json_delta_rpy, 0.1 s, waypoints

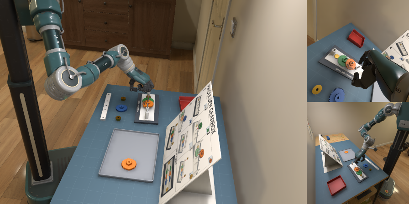R 428 -234 98, 0 0 -100, 94 -35 0, 18, tips 17 24 106, 17 70 108, 6 43 74, -10 40 66, -22 39 59. Base. Camera 85 -1275 801, 30 77 -57, 94 -32 7

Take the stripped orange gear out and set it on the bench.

{"arm": {"position": {"x": 36.4, "y": -9.1, "z": -39.7}, "rotation": {"roll": 0.0, "pitch": -0.1, "yaw": -0.3}, "thumb": {"thumb_x": 0.0, "thumb_y": -0.4, "thumb_z": 0.0}, "index": {"index_x": -0.3, "index_y": 0.3, "index_z": 0.0}, "middle": {"middle_x": 0.0, "middle_y": 0.0, "middle_z": -0.6}, "ring": {"ring_x": 0.0, "ring_y": 0.0, "ring_z": -0.1}, "little": {"little_x": 0.4, "little_y": 0.1, "little_z": -1.5}}}
